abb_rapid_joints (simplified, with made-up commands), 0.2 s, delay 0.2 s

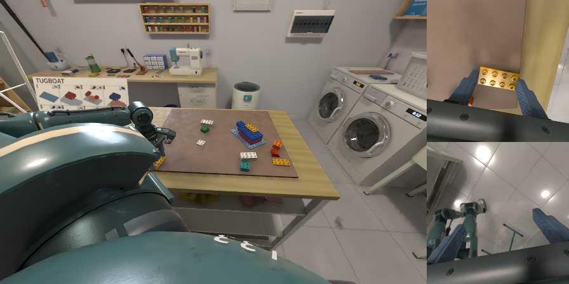R joints 28 105 -8 120 -68 101 -153, 302 -413 229, 0 0 -100, 0 -100 0, 110. L joints 89 121 -102 127 83 -80 -55, 200 488 28, -1 -1 -100, -88 -47 1, 62. Torso joints 402. Base. Head 45 41. Camera 89 59 458, 53 53 -66, 71 -71 0
T_ROB_R: MoveAbsJ [28.2,104.8,-8.4,119.5,-68.2,100.7,-153.2], v10, fine, tool0;
T_ROB_R: g_MoveTo 110.0;
T_ROB_L: MoveAbsJ [88.6,120.6,-102.2,126.9,82.9,-79.5,-55.3], v10, fine, tool0;
T_ROB_L: g_MoveTo 61.6;
Set_torso [402.3];
Set_base [0.0,0.0,0.0];
Set_head [44.9,41.2];

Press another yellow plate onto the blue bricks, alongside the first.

T_ROB_R: MoveAbsJ [28.0,104.8,-8.2,119.5,-68.2,100.7,-153.1], v10, fine, tool0;
T_ROB_L: MoveAbsJ [88.5,120.6,-102.3,126.9,82.8,-79.3,-55.3], v10, fine, tool0;
T_ROB_L: g_MoveTo 22.3;
